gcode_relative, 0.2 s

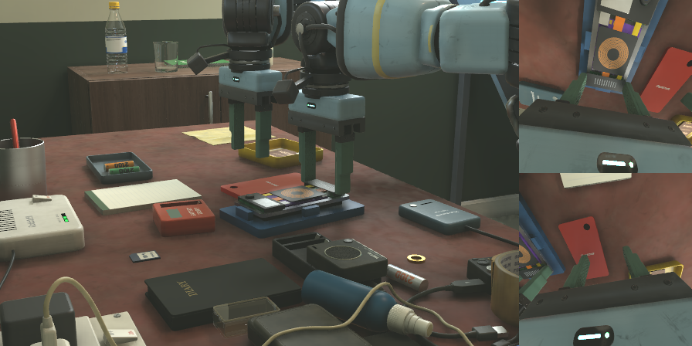R 557 -155 62, 0 0 -100, 19 -98 0, 61. L 510 9 43, -1 1 -100, 19 -98 -1, 65. Camera 954 828 300, -37 -89 -26, -92 39 0

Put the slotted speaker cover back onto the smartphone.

T2 G91 G1 X0.0 Y0.2 Z-4.3 A0.0 B0.0 C0.0 S59.0
